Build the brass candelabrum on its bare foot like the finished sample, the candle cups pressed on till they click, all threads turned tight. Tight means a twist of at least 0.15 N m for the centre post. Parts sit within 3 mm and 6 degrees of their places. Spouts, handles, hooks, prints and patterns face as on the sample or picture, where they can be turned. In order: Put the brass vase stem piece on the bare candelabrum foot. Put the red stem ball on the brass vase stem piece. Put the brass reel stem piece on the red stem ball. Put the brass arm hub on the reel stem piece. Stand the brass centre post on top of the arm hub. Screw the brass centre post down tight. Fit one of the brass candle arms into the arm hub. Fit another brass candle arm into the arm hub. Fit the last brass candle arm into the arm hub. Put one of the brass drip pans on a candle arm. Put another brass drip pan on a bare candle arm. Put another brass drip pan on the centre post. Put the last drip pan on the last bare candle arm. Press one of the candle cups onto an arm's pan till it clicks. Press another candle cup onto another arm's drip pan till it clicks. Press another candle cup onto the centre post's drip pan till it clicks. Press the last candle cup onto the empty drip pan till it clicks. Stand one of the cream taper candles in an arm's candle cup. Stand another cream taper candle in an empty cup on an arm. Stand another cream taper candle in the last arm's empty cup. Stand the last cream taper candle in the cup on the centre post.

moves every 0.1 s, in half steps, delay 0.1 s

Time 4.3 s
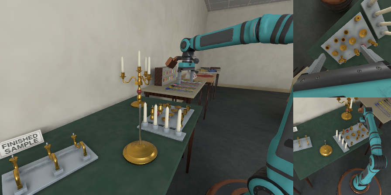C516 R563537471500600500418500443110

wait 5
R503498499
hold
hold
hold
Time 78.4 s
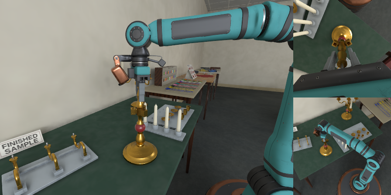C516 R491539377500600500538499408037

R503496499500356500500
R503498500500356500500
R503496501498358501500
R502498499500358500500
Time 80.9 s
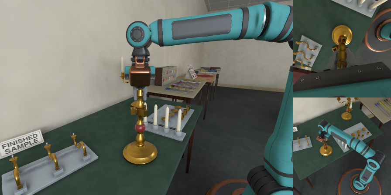C516 R492539377500600499600500494026

R502498499499644498500
R502498499500644500500
R502498499500642500500
R501498498500642500500
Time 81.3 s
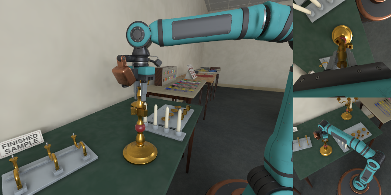C516 R492539377500600500564500423026

R501498498501642498500
R503498499501644498500
R502498498500644500500
R502498498500644500500
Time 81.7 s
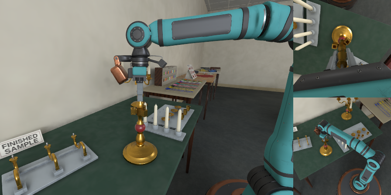C516 R492539377500600500490500401026

R502498499500644500500
R502498499500642500500
R502498499500642500500
R501498498500642500500
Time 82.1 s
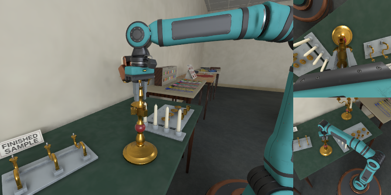C516 R492539377500600499421500439026

R503498499501644498500
R502498499501644498500
R502498500500644498500
R502498500500644498500
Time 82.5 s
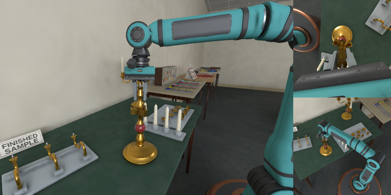C516 R492539377500600499401500514026

R502498499501644497500
R502498499501638497500
R501498499500602497500
R503498500500558500500
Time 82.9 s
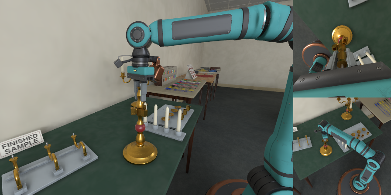C516 R492539377500600500442500581026

hold
R503498499
hold
hold
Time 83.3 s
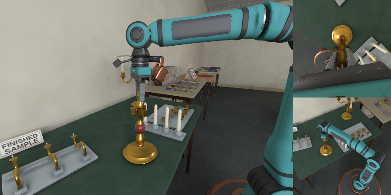C516 R492539377500600500464500593026

R503498499500500500511
hold
hold
hold
R503496499500480500500
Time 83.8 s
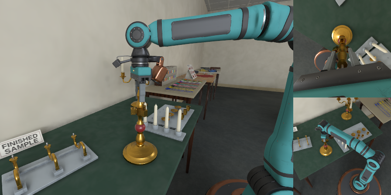C516 R492539377501600500464500593037

R503496499499438502500
R503496499497396501500
R503498499499370502500
R503498500500360500500
